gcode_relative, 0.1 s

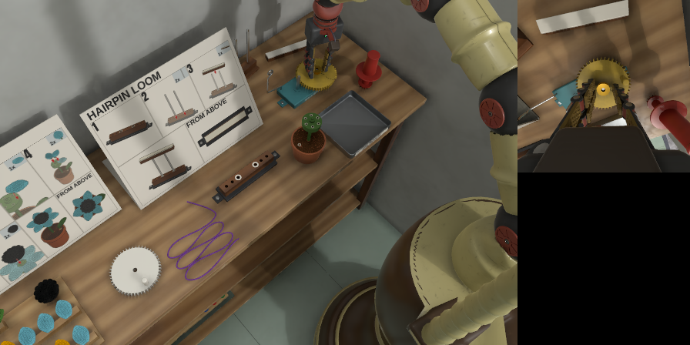R 745 -44 60, -1 0 -100, -19 -98 0, 36. Base. Camera -13 569 1145, 42 -24 -87, -47 -88 1

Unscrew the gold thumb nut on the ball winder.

G91 G1 X0.0 Y0.0 Z0.0 A-0.1 B-0.1 C-12.9 S35.6
